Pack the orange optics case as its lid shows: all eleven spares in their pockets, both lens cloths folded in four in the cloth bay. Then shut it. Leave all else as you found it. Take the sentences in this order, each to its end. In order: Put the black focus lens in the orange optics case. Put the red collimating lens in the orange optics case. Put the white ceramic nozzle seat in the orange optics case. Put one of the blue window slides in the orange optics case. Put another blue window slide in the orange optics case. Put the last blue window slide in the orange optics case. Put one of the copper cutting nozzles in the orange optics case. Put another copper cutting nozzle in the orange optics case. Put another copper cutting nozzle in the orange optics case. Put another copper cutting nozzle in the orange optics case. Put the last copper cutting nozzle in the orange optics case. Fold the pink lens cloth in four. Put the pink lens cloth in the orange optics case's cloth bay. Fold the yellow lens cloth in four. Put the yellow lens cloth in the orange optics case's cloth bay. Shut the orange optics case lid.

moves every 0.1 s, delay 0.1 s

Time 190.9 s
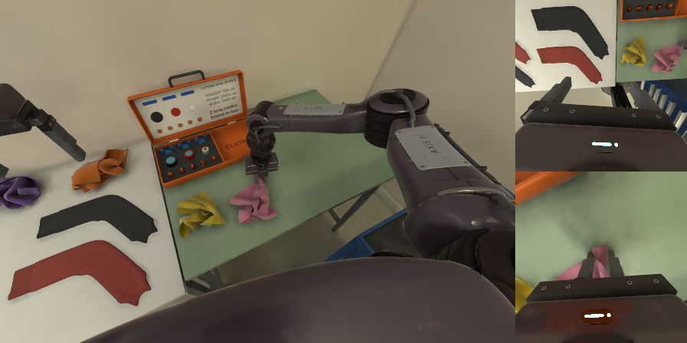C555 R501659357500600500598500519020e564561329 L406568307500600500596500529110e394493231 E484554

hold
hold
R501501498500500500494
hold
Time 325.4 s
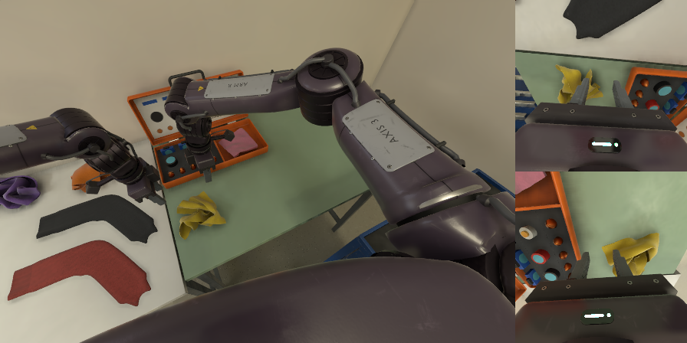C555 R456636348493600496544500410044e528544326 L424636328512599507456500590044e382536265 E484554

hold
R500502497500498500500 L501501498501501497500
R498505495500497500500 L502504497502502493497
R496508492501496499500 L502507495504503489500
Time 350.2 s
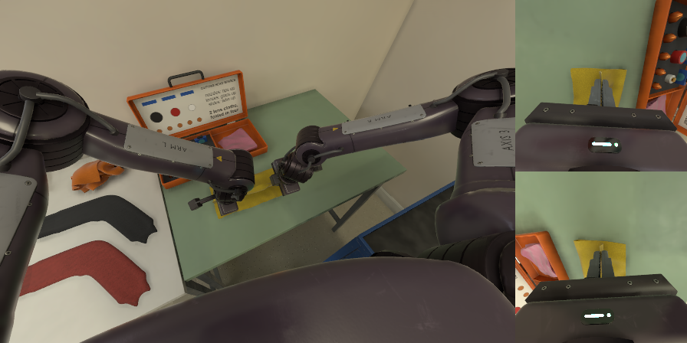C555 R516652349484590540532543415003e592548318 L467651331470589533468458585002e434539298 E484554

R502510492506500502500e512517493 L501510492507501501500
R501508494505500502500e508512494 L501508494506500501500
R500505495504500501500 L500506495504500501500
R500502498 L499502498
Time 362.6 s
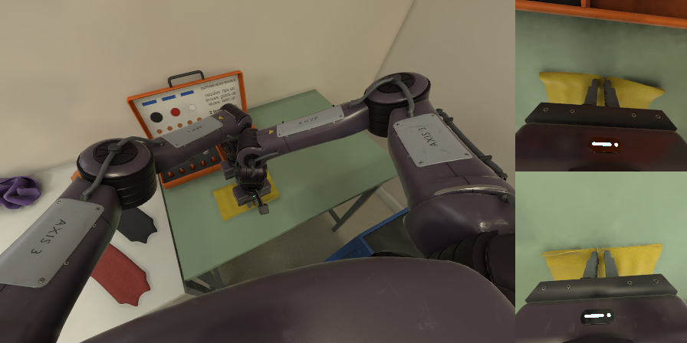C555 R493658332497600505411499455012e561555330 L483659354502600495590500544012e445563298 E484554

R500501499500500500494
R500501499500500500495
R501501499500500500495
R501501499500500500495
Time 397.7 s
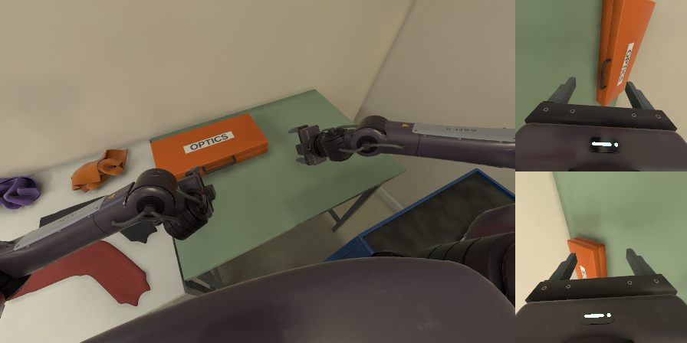C555 R531628374468570564531571437094e616549294 L458626333488566574471426561094e391587264 E484554

R501497497 L502492492499500499500e528556459
R501496497500500499507 L491494489498498501506e539558449
R501495497 L489492486498498501500e549550449
R501495498 L491493487498498500500e543534461
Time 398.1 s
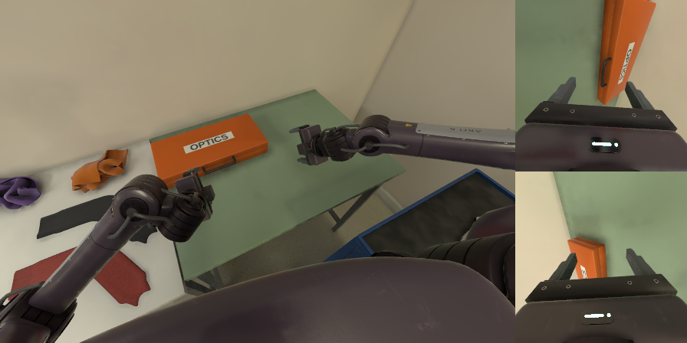C555 R532627373469570564531571437094e616549294 L457623330490568573470428563094e404609247 E484554

L495496492e521513482
Le503501498
R499500500499500500500
hold
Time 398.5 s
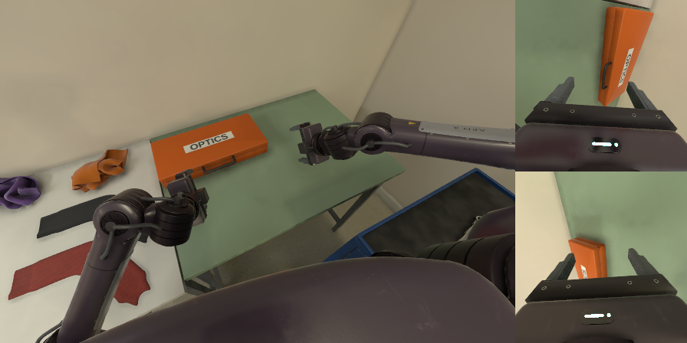C554 R532625374469570564531571437101e616549293 L455622326488569571469430564100e415618237 E484554

hold
hold
hold
L500499499
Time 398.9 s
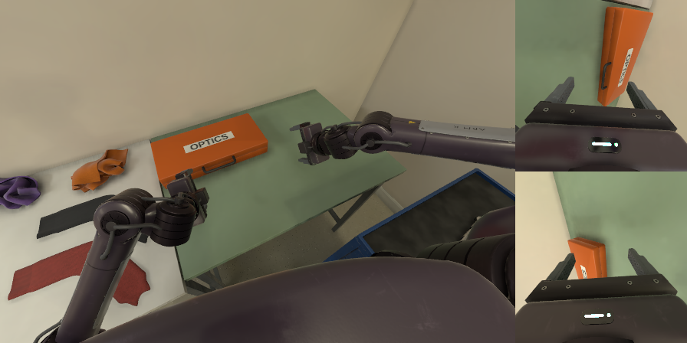C554 R532625373469571563531570436101e616549293 L455621326488569571469429563100e415618237 E484554

hold
hold
R499499498
hold
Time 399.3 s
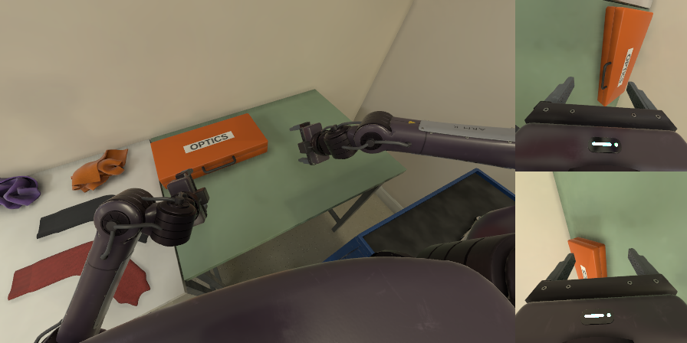C555 R532625373469571563531570436101e616549293 L455621326488569571469429563100e415618237 E484554

hold
hold
hold
hold
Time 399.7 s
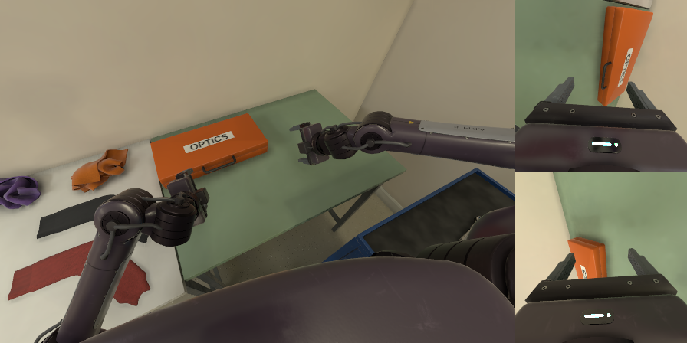C554 R532625373469571563531571436101e616549293 L455621326488569571469429563100e415618237 E484554

hold
hold
hold
hold
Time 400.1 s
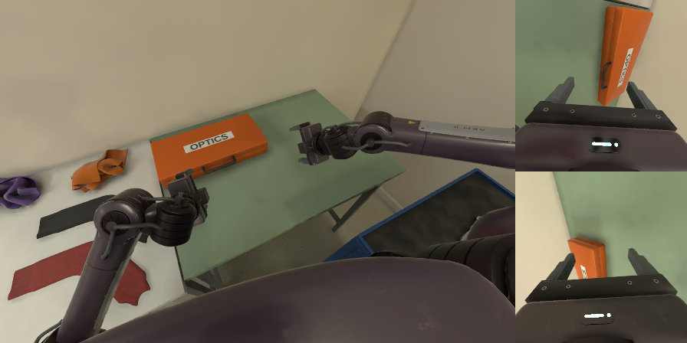C554 R532625373469571563531570436101e616549293 L455621326488569571469429563100e415618237 E484554

done
